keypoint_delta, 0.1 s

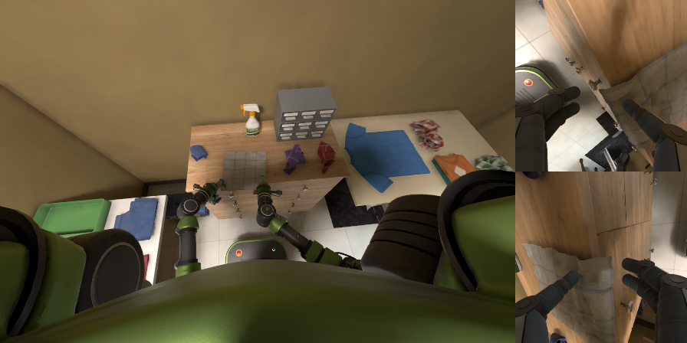R 24 835 338, -3 84 54, 4 54 -84, 54, tips 0 -36 145, 12 35 146, -12 35 146. L -191 831 311, 20 91 37, 44 -42 79, 54, tips 0 36 146, 12 -35 147, -12 -35 147. Base. Camera 1015, 0 89 46, 100 0 0

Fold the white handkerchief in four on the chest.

R500500503499498504500503497t500500500i500500500m500500500 L500500504499501496503498503t500500500i500500500m500500500 B499500500
